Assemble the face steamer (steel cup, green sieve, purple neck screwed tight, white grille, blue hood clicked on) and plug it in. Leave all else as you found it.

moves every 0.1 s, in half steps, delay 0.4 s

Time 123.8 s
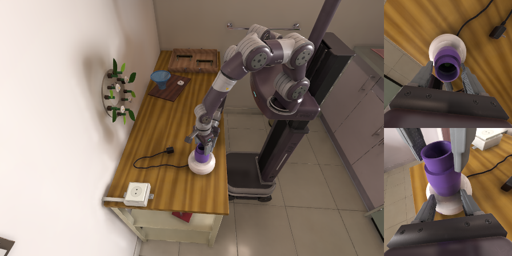C548 R512707394471556423407500536060e547611456 L507690386500600500445500584070e546576397

L503498500499418499500
L500498500499402499500
L500500500499394499500
L500500500499392499500
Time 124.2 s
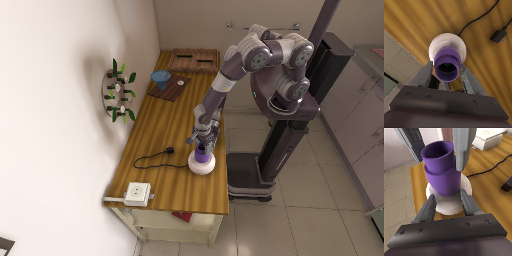C548 R512707394471556423407500536060e547610456 L507690386500600501430499572070e546576396

L500500500499392499500
L500498500499392499500
L501498501499394499500
L501500501499394499500
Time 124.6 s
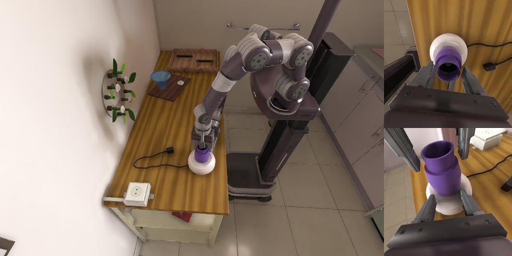C548 R512707394471556423407500536060e547610456 L507690385500600501400500507070e545576396

L500500500497392500500
L500500500499394501500
L501498501500392500500
L500500500500394500500
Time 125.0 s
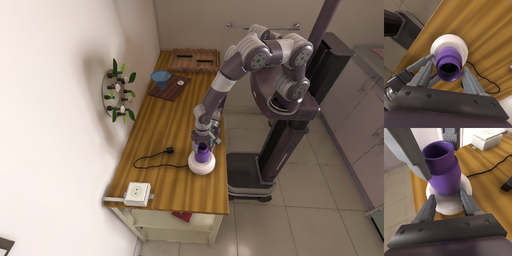C548 R512707394471556423407500536060e547610456 L507690386500600501424501435070e545576396

L500500500499392499500
L500500500499392499500
L500498500500392500500
L500498500500392500500
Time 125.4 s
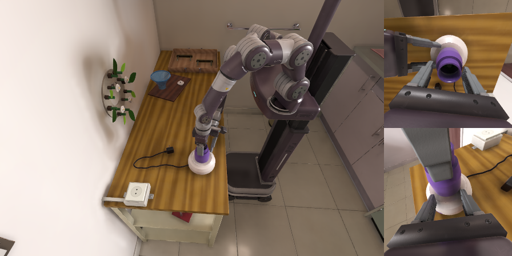C548 R512707394471556423407500536060e547610456 L507690386500600500490500400070e545575396

L500498500500392500500
L503500500499394499500
L503500500499392499500
L500500500499392499500
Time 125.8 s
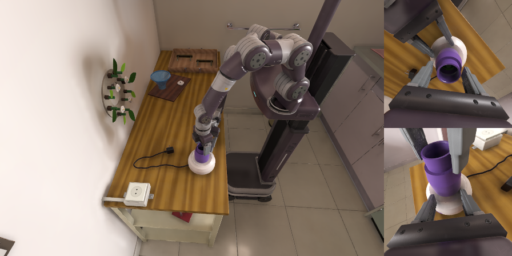C548 R512707394471556423407500536060e547610456 L507690385500600501570501429070e545575396

L500498500500394500500
L500498500500396500500
L500500500500408500500
L500500500499426499500
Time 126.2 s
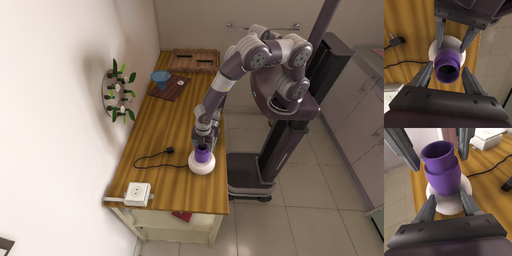C548 R512707394471556423407500536060e547610456 L507690385500600500600500498070e545575396

L500500500499456499500
hold
L501498501
L501498501500502500472
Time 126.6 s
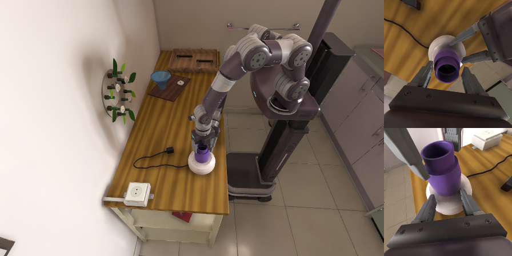C548 R512707394471556423407500536060e547610456 L507690385500600501583499555070e544575396

hold
L504500501500500500500
hold
hold
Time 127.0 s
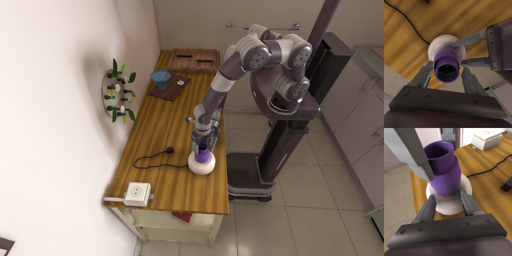C548 R512707394471556423407500536060e547610456 L507690385500600500582500558051e544575396

hold
L504500501500528500500
L504500501500560500500
L504500501501586501500
L503500503501600501500
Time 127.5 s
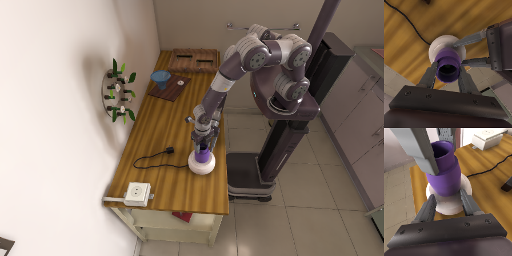C548 R512707394471556423406500535060e547610456 L507690385500600501582499558050e544575396

L503500503501608501500
L503500503503610503500
L501500501503610503500
L500500503504610501500
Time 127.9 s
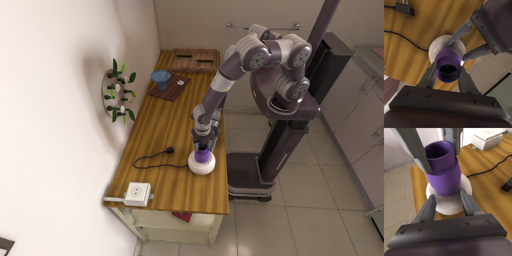C548 R512707394471556423406500535060e547610456 L507690385501600500600499498050e544575396

L500500503504610501500
L500500503506610500500
L500500503506610500500
L499500504506610500500
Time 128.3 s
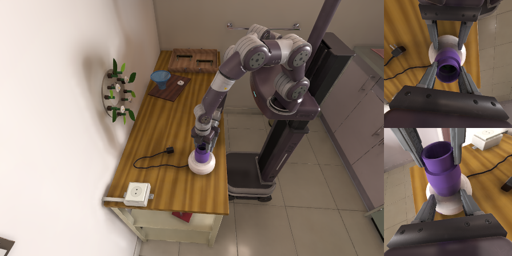C548 R512707394471556423406500535060e547610456 L507690385500600499576499435050e544575397

L499500504506608500500
L500500506507608499500
L500500506506608497500
L499500507506610497500
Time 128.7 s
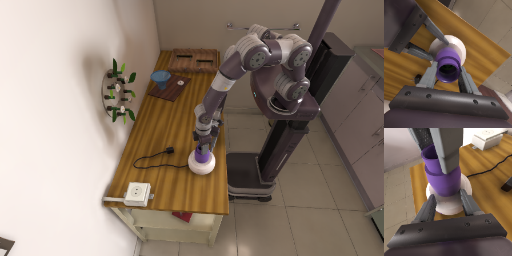C548 R512707394471556423407500535060e547610456 L507690385499600498498498400050e544575397

L500500508506610497500
L500500508504608496500
L501500507504608496500
L503500508504606496500
